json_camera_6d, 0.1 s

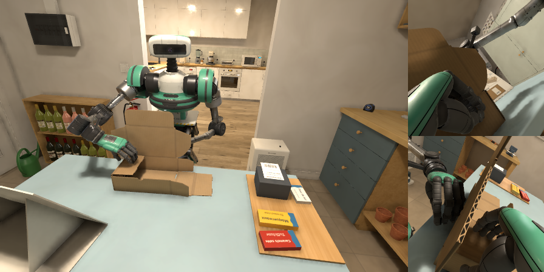R -338 95 819, 14 80 59, 99 -9 -12, 58, tips 15 10 124, 21 83 125, 4 83 125, -13 84 121, -28 86 109. L -289 93 906, -71 67 -23, 40 65 65, 0, tips 15 -41 123, 22 -51 126, 5 -50 125, -13 -51 122, -26 -52 109. Base. Camera 1341, 4 -90 -43
{"right": {"position": [-0.338, 0.095, 0.819], "rotation": [0.047, -0.597, 0.801, 0.988, -0.088, -0.124], "gripper": 0.058, "thumb": [0.015, 0.010, 0.124], "index": [0.021, 0.083, 0.125], "middle": [0.004, 0.083, 0.125], "ring": [-0.013, 0.084, 0.121], "little": [-0.028, 0.086, 0.109]}, "left": {"position": [-0.289, 0.093, 0.906], "rotation": [-0.586, -0.367, 0.722, 0.397, 0.647, 0.651], "gripper": 0.000, "thumb": [0.015, -0.041, 0.123], "index": [0.022, -0.051, 0.126], "middle": [0.005, -0.050, 0.125], "ring": [-0.013, -0.051, 0.122], "little": [-0.026, -0.052, 0.109]}, "base": [0.000, 0.000, 0.000]}

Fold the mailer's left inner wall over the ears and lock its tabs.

{"right": {"position": [-0.338, 0.098, 0.819], "rotation": [0.047, -0.598, 0.800, 0.989, -0.086, -0.122], "gripper": 0.059, "thumb": [0.015, 0.010, 0.124], "index": [0.021, 0.083, 0.125], "middle": [0.004, 0.084, 0.125], "ring": [-0.013, 0.085, 0.121], "little": [-0.028, 0.086, 0.109]}, "left": {"position": [-0.289, 0.094, 0.906], "rotation": [-0.585, -0.368, 0.723, 0.398, 0.646, 0.651], "gripper": 0.000, "thumb": [0.016, -0.044, 0.123], "index": [0.021, -0.048, 0.125], "middle": [0.004, -0.048, 0.124], "ring": [-0.013, -0.051, 0.122], "little": [-0.027, -0.053, 0.109]}, "base": [0.000, 0.000, 0.000]}
